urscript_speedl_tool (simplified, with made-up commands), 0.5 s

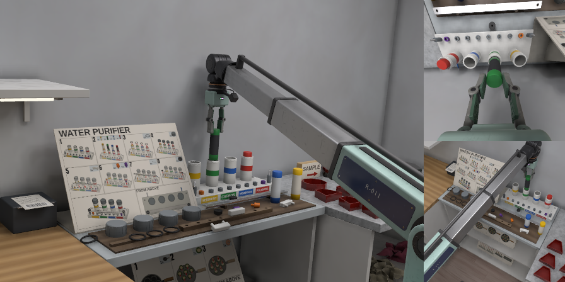R 27 256 1731, 1 100 0, -77 1 -64, 32. Base. Camera 495, 1 17 99, 100 -6 0

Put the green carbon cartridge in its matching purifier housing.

speedl(in_tool([-0.001, 0.001, 0.154, 0.00, 0.00, 0.00]), a=5)
rq_move(255)
set_base([0.000, 0.000, 0.000])
